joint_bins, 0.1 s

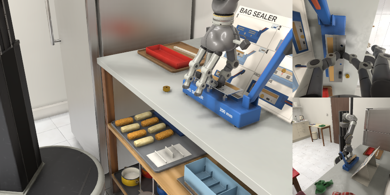R joints 0 85 -48 46 33 76 86, 765 -218 116, 1 0 -100, -81 -59 0, 5, tips 0 -15 175, 30 98 175, 0 13 177, -30 98 175. Torso joints 945. Base. Camera 666 -1195 547, -11 88 -46, 99 12 -1

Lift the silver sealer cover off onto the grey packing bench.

128 124 127 141 132 124 118 0 128 128 128 128 128 128 128 128 128 128 127 128 129 128 128 128
